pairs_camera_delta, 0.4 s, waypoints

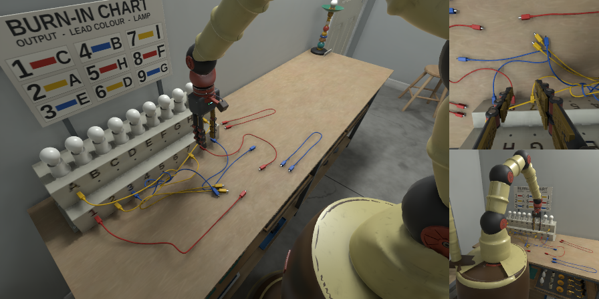R -62 -44 797, 0 72 70, -67 52 -54, 44. Base. Camera 688, 2 -71 -70

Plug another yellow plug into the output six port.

position x=+5 y=+88 z=-48 rotation rx=-0.5 ry=-0.3 rz=+0.2 | base forward=+1 left=+0 turn_left=+0.0
